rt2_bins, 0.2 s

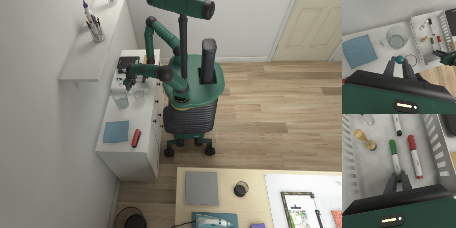R 418 -209 21, 41 -3 -91, -7 -100 0, 16. L 465 104 286, 30 -19 -93, -53 -85 0, 24. Base. Camera 64 1218 1544, 5 -56 -83, -100 1 -7

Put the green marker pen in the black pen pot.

0 128 128 131 128 128 128 254 128 128 128 128 128 128 255 128 128 128
